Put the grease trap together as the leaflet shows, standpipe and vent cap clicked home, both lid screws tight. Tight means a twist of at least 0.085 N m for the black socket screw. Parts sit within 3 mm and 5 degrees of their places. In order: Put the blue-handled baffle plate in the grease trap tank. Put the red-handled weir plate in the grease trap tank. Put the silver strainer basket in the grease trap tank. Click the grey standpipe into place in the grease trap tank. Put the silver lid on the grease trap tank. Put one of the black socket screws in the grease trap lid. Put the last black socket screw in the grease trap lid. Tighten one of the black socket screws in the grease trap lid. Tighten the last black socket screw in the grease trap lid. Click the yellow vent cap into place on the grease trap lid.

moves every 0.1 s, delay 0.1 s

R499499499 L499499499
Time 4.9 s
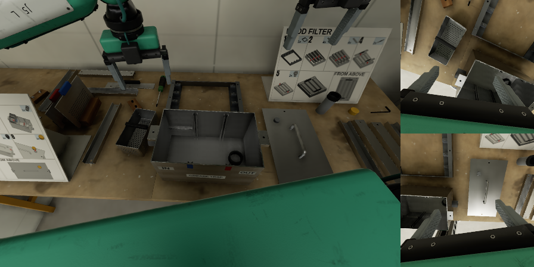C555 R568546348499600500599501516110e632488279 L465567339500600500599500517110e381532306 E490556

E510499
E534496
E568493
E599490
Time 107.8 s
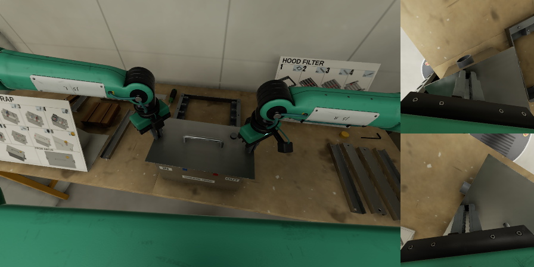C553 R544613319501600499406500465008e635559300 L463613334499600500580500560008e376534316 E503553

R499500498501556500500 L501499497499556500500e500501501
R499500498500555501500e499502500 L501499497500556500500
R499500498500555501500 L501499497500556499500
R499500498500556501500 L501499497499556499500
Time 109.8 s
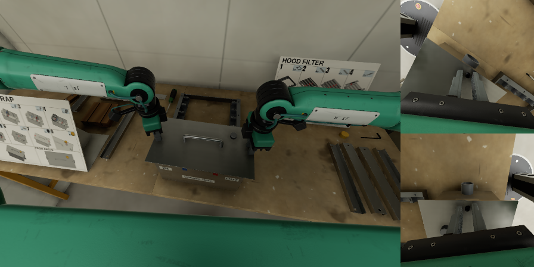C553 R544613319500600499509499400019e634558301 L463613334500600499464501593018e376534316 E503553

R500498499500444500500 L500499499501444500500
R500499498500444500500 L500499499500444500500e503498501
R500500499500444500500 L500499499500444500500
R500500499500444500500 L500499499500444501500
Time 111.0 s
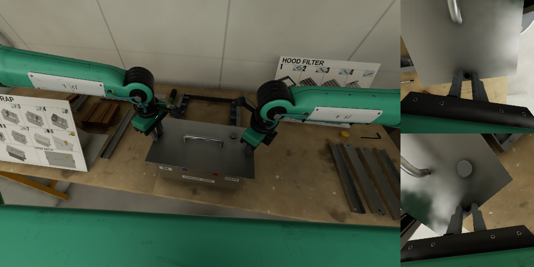C553 R544613319500600499569500572019e635555301 L463613334500600500453500411018e377531316 E503553

hold
R500500499500524500481e499498501 L500499499500524499482e501499500
R500499499500547500500 L500499499500547499500
R500499498500556500500 L500499499500555500500
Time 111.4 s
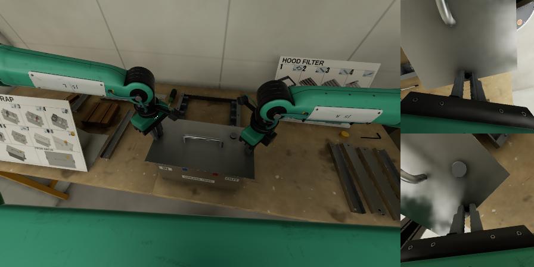C553 R544613319500600499584500554009e635555301 L463613334500600499434500425009e377531316 E503553

R500499498500556500500 L500499499500556500500e500501501
R499499498501556500500 L500499499500556499500
R499499498501556500500e500500501 L500499499500556499500
R499499498500556501500 L501499499501556499500
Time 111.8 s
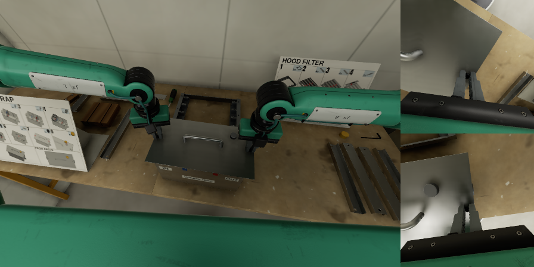C553 R544613319501600500596499473009e635556301 L463613334500600499400500498008e377531316 E503553

R499499498500555501500 L501499499501556499500e501502501
R499499498500555501500 L501499499500556499500
R499499499500556501500 L501499499500556499500
R499499499500556501500e500502500 L501499499500556499500e501502501
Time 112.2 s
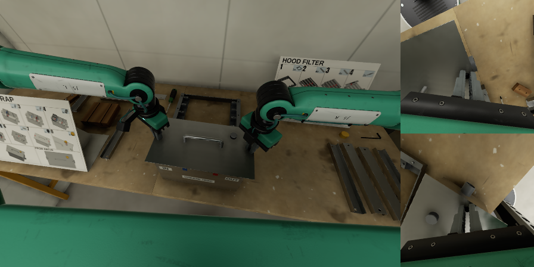C553 R544613319501600499545499411009e635557301 L463613334499600499432500573008e376533316 E503553

R499499499501556501500 L502499499500556499500
R499499499501556501500 L502499499500556499500
R499499499501556501500 L502499498500556499500e501503501
R498499499501556501500e499501501 L502499498500556499500
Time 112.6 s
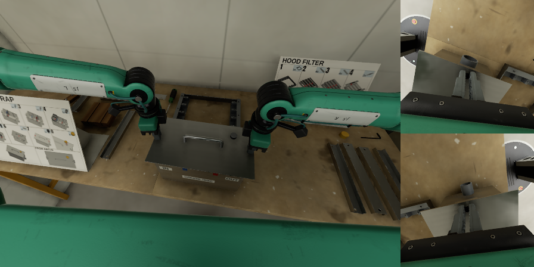C553 R545613319501600499464500407009e635558300 L463613334499600500509500600008e376534316 E503553

R498499499500556501500 L502499498499556499500
R499499499500556501500 L502499498499556499500e501502501
R499499500501555500500 L502499498499556499500
R499499500501555500500 L502499497500556499500
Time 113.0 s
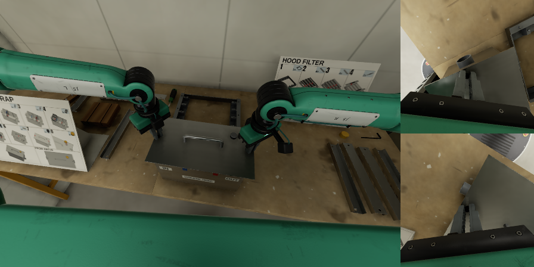C553 R544613319500600499406500465009e635559300 L463613334499600500580501560008e376534316 E503553

R499499500501556501500e499501500 L501499497500556499500e502503501
R499499500501556501500 L501499497499556500500
R499499500501556501500 L501499497499556500500e503500502
R499499500500556500500 L501499497499556500500
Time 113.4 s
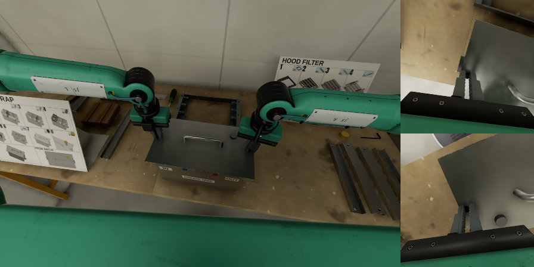C553 R544613319500600499411501545009e635560300 L463614334499600500598501481008e376535316 E503553

R499499500500548500514 L501499497500548500515
R500499500501510500510e501498500 L500499497500510500510
R500499499501468500500 L500499498499468500500e502497501
R500499498500448500500 L500499499499448500500
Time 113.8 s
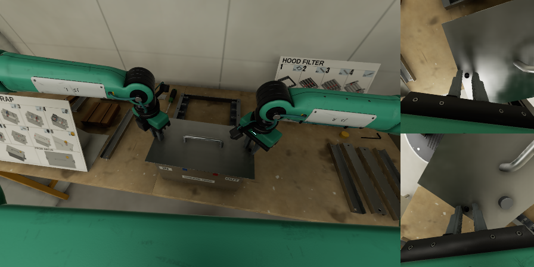C553 R544613319501600500433501575019e634561300 L463613334499600500585500447018e376536316 E503553

R500500498500444500500 L501499499500444500500
R500500499500444500500 L500500499500444500500e500499500
R500499499500444500500 L500500499500444500500
R500498499500444500500 L500499499500444500500
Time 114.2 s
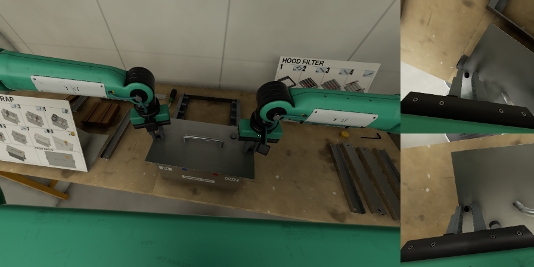C553 R544613319500600500400500501019e635560300 L463613334500600499596500527018e376535316 E503553

R500499499500444500500e500496501 L500499498500445501500e500498501
R500499499500445499500 L500499499500445501500
R500499499500445500500 L500499499501444500500
R500500499500444500500 L500500499501444500500e500498500
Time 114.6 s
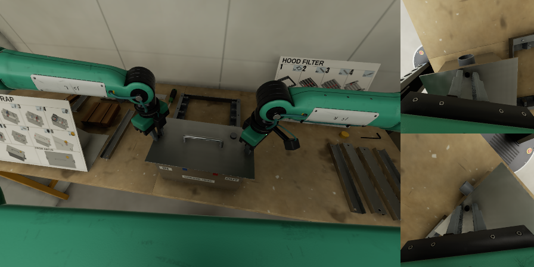C553 R544613319501600500432500427019e634558301 L463613334500600499545501589018e376534317 E503553

R500500499500444500500 L500500498500444500500
R500499499500444500500 L500499499500444500500
R500499499500444500500e500495501 L500499499500444500500e502499501
R500499499500444500500 L500499499500445500500
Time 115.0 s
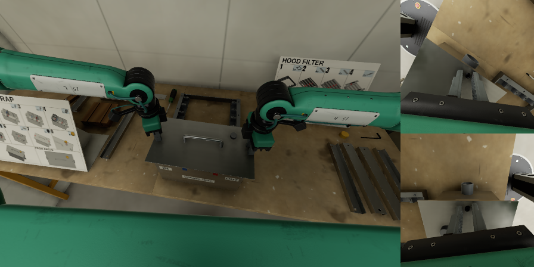C553 R544613319500600499509499400019e635558301 L463614334500600500464500593018e376534316 E503553

R500499499500444500500 L500499499500445501500e501496501
R500499499500445500500 L500499499500444501500
R500499499500445500500 L500499499500444500500
R500499499500444499500 L500499499500444500500e500498500
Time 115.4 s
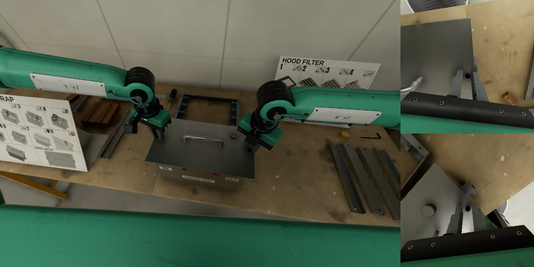C553 R544613319500600500580500439019e635556301 L463613334500600499407500536018e377532316 E503553

R500499499500444499500 L500499499500444501500
R500499499500444500500e501495500 L500499499500444501500
R500500499500444500500 L500500499500445500500e500498500
R500499498500444500500 L500499499500445500500
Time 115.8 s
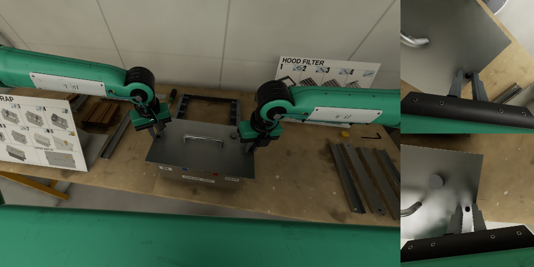C553 R544613319500600500598500519019e635555301 L463613334500600499411500455018e377532316 E503553

R500499498500448500500 L500499499500448501500
R500500499500468500500 L500499499500467501500
R500500499500489499500 L500499499500488500500
R500499499500498499500
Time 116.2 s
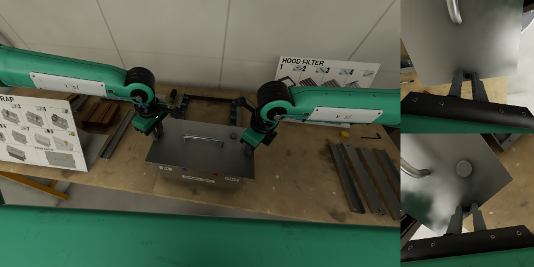C553 R544614319500600499570500571019e634555301 L463614334500600499452499412018e377531316 E503553

hold
hold
R500499499500524501481 L500499498500523500482e502498501
R500500499500547501500 L500499498500547500500
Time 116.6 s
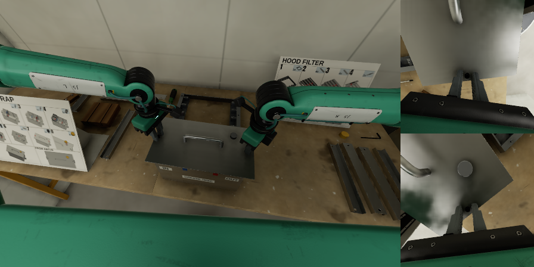C553 R544613319500600499579500561013e635555301 L463614334500600499441499419015e377531316 E503553

R500500499500555500500 L501499499501556500500
R500500498500555500500e499501501 L501499498500556499500e500502501
R499500498501556500500 L501499498500556499500
R499500498501556500500 L501499498500556499500
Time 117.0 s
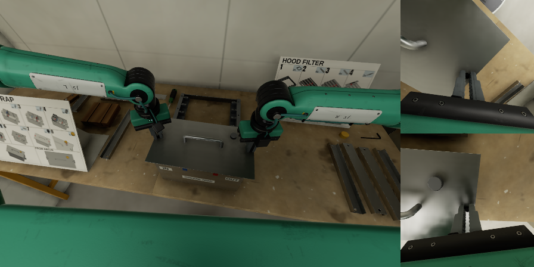C553 R544613319500600499600500494008e635556301 L463614334500600499402499479009e377532316 E503553

R499500498500556501500 L501499499500556499500e499502500
R499500498500556501500 L501499499500556499500
R499500498500556501500e500501500 L501499499500556499500
R498500498500555501500 L501499498500556499500
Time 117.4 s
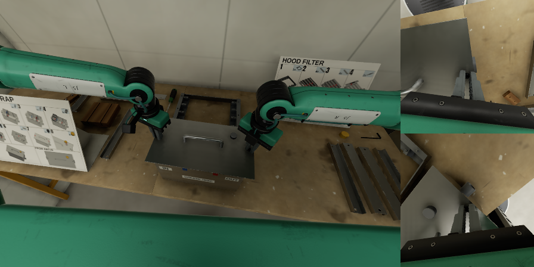C553 R544613319501600499562499421008e635557301 L463614334499600499419500558009e376532316 E503553

R498500499501555501500 L501499498500556499500e501502501
R498500499501556501500 L502499498500556499500
R498500499501556501500 L502499498500556499500
R498500499501556501500e499503500 L502499498500556499500e502502501
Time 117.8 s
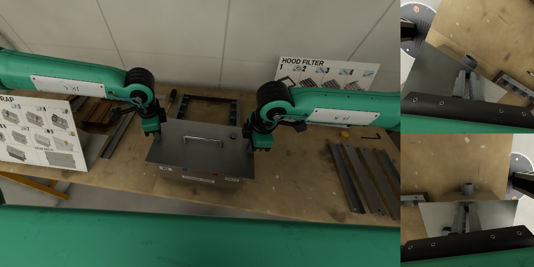C553 R545613319501600499483500401008e635558301 L463614334499600500488500599009e376533316 E503553

R498500499501556501500 L502499498499556499500
R498500499501556501500 L502499498499556499500
R498500500500555501500e499503500 L502499498499556499500e501502501
R499500500500555501500 L502499497500556499500
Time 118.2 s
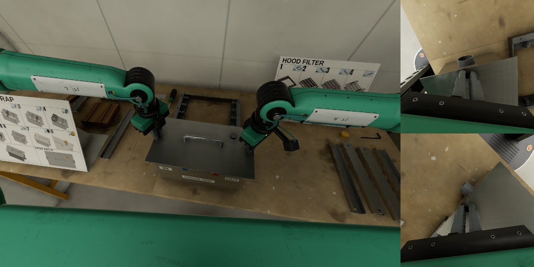C553 R544613319501600499411500455008e635559301 L463614334499600500573501568009e376534316 E503553

R499500500501556501500 L502499497500556499500e502500501
R499500500501556500500 L501499497499556499500
R499500500501556500500e499503501 L501499497499556500500
R499500500501556500500 L501499497499556500500
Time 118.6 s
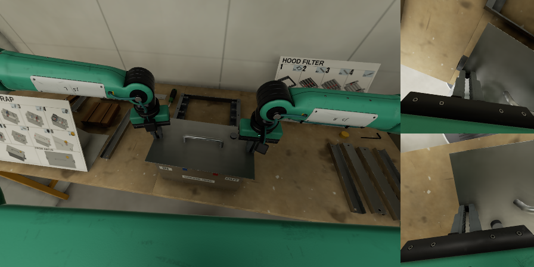C553 R544613319501600499403501526008e635560300 L463614334500600500600500502009e376534316 E503553

R499500500501556500500 L501499497499556500500e502502502
R500500500501548500515 L501499497499549500514
R500500500501509501511 L501499497500510500510
R500500499500468500500e500497500 L501499497500468500500e500498500
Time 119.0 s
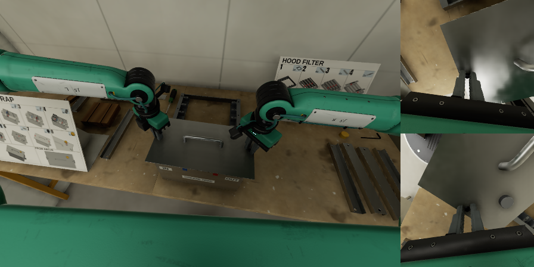C553 R544614319501600499443501582020e634562300 L463614334499600500577500436019e376535316 E503553

R500499499500448500500 L500499499500448500500
R499499499500444500500 L500499499500444500500
R500500499500444500500 L500500499500444500500e501499501
R500499499500444500500 L500500499500444500500
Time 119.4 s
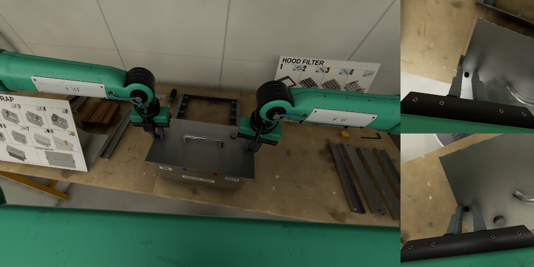C553 R544613319500600499402500522019e634561301 L463614334500600500600500506019e376535316 E503553

R500499499500444500500e499495501 L500499499500444500500
R500499498500444500500 L500499499500444500500
R500499499500444500500 L500499499500444500500e500498500
R500499499500444500500 L500500499500444500500
